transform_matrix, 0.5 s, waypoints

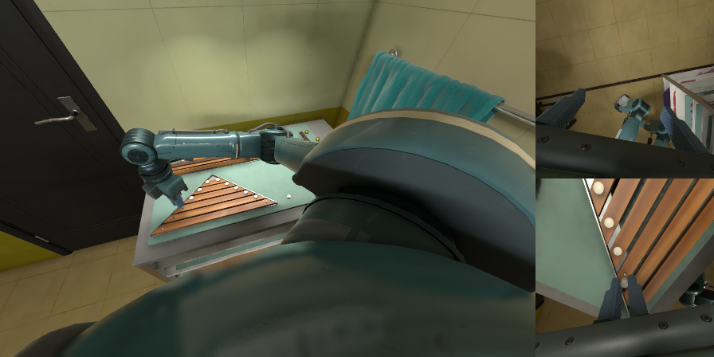R 478 -127 57, 0 0 -100, -99 -15 0, 11. L 302 435 237, 1 0 -100, 52 -85 0, 110. Base. Head -51 48. Camera 79 -61 502, 42 -52 -75, -78 -63 0
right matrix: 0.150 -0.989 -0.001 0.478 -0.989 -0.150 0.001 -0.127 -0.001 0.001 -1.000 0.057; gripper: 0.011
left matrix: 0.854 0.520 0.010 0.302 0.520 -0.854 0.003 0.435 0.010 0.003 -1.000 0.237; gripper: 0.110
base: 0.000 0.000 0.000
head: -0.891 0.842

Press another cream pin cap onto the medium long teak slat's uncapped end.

right matrix: 0.149 -0.989 -0.001 0.478 -0.989 -0.149 0.001 -0.131 -0.002 0.000 -1.000 0.045; gripper: 0.000
